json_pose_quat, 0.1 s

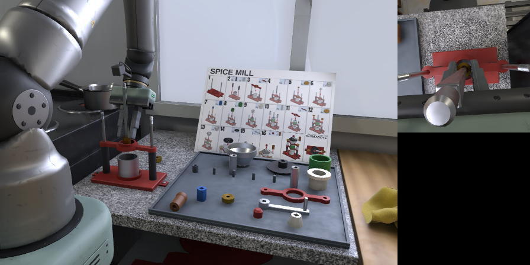R 488 78 133, -46 0 -89, 0 100 0, 23. Camera -289 -352 414, 91 27 -30, 29 -96 1
{"arm": {"position": [0.488, 0.078, 0.133], "rotation": [0.236, -0.002, -0.972, 0.000], "gripper": 0.023}}

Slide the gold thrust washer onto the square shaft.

{"arm": {"rotation": [0.235, -0.002, -0.972, 0.000], "gripper": 0.048}}
